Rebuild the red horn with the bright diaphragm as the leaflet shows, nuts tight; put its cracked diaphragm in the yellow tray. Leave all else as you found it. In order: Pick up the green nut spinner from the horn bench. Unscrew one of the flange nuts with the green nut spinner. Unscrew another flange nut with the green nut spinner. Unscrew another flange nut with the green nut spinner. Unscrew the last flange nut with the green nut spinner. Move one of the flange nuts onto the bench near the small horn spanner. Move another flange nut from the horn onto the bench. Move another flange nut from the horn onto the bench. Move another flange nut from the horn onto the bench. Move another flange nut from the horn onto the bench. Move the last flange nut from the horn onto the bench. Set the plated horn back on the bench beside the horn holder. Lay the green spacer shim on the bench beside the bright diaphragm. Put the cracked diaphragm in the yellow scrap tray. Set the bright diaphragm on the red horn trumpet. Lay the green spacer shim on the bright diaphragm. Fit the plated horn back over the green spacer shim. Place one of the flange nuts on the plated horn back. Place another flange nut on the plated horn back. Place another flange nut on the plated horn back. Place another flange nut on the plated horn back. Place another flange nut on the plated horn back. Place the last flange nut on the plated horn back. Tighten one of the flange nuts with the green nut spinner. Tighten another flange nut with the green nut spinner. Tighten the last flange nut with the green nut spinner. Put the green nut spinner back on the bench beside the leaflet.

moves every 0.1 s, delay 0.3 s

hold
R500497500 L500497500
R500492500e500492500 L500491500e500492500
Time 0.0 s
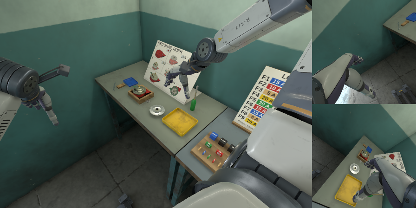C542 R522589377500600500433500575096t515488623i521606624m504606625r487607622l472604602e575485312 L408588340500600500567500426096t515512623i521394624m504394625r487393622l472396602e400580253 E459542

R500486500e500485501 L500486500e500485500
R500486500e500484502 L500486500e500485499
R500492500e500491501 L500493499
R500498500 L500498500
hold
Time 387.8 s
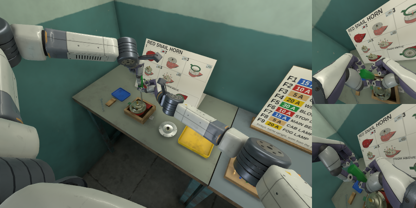C547 R482617389412531535537500593012t515527625i515563626m507545563r490542556l478542551e566591286 L481606389500600500485500401024t515480624i515426625m506456574r490460566l479461560e406534329 E524548

L500500502500534499500
L500500501500535499500e499518502
L500500500500535500500e501526504
R500500500 L500500500500537500500e506529507
L500500500500542500500
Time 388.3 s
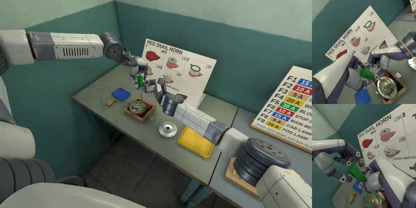C547 R482617389412531535537500593012t515527625i515563626m507545563r490542556l478542551e566591286 L481607389500600500425499434024t515480624i515426625m506456574r490460566l479461560e400538325 E524548

L500501500500549500500
L501500500500553500500
L501500500500555500500
L500500500500556500500
L500500499500556500500e559500521
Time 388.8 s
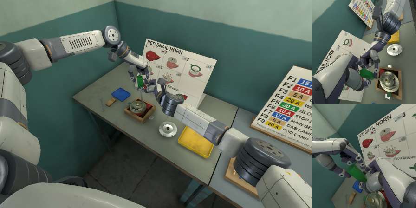C547 R482617389412531535537500593012t515527625i515563626m507545563r490542556l478542551e566591286 L481607389499600500400499499024t515480624i515426625m506456574r490460566l479461560e406549331 E524548

L500500499500539500500
L500499500500518501500
hold
hold
hold
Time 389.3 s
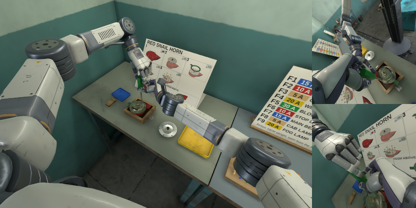C548 R482617389412531535537500593012t515527625i515563626m507545563r490542556l478542551e566591286 L481607389501600500438501578024t515480624i515426625m506456574r490460566l479461560e430552341 E524548

hold
Rt502512497i502489497r500501500 Lt500496500i500504500
Rt501505499i501495499 Lt500495500i500505500
Rt500499500i500501500r500499500 Lt500495500i500505500
Rt500497500i500503500r500499500 Lt500495500i500505500
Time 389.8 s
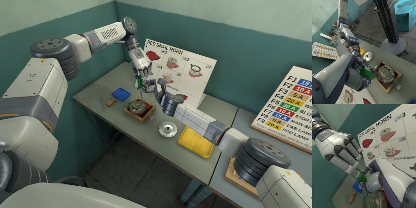C548 R482617389412531535537500593012t515527625i515563626m507545563r490542556l478542551e566591286 L481607389500600500440500580024t515480624i515426625m506456574r490460566l479461560e432552341 E524548

Rt500495500i500504500 Lt500496500i500505500
Rt500492500i500510500m500498503r500500503l501498502 Lt500496500i500505500
Rt500496500i500507500m500499506r500499504l500499502 Lt500496500i500505500
Rt500499500l500499504 Lt500498499i500503499
Rm499500506r500499506l500499503 Lt500493498i501507498m500500499r500500499l500500499
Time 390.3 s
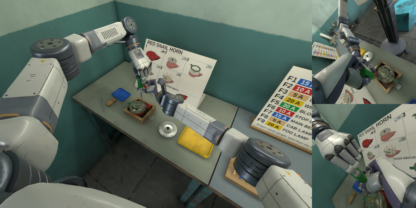C548 R482617389412531535537500593016t515524625i515566626m507545563r490542556l478542551e566591286 L481607389500600500440500580014t515473624i515433626m506456574r490460566l479461560e432552341 E524548

Rm499500506l501498504 Lt501488496i502512496m500500497r500500497l500500497
Rr500500504l501499503 Lt501487496i502512496
Rl501499504 Lt501487497i502513497m500500497r500500497l501500497
Rr500500502l500500502 Lm500500497r500500497l501499498
Rl500500502 Lm500500497l501499498
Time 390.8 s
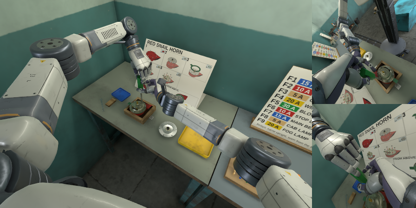C548 R482617389412531535537500593023t515520625i515573626m506543572r490540564l478540556e566591286 L481607389500600500440500580011t515472624i515436625m506456573r490460565l479461558e432552341 E524548

Lm500500497r500500497l500500498
L500500501500492500500
L500500501500482500500m500500497r500499497l500500498
L499500501501467500500e463497490
L499500501501453500500i501512496m500500497r500499498l500499498
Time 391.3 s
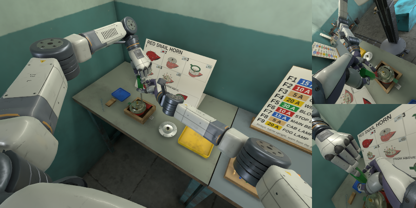C548 R482617389412531535537500593023t515520625i515573626m506544574r490540566l479539560e566591286 L481607389500600500440500580011t515472624i516436626m507456568r490460560l479460554e431552341 E524548

L498500501500445500500
L498500501500443499500m500499498r499499499l500499499e448493475
L499500501501447499500
R500500500 L500500500501453499500e470486480
L500500500500457499500r500499499l500499499
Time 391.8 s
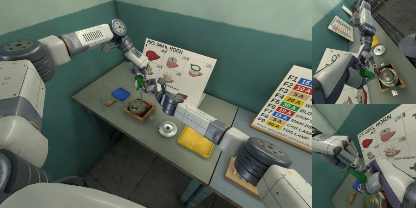C548 R482616389412531535537500593023t515520625i515573626m506544574r490540566l479539560e567591286 L481606390499600500405499530011t515472624i515436625m507456564r490459557l478459552e413550335 E524548

R500500501 L500500500500460499500
L500500501500462500500
L500500500500463500500
L500500500500461500500
R500500500 L500500500500460500500
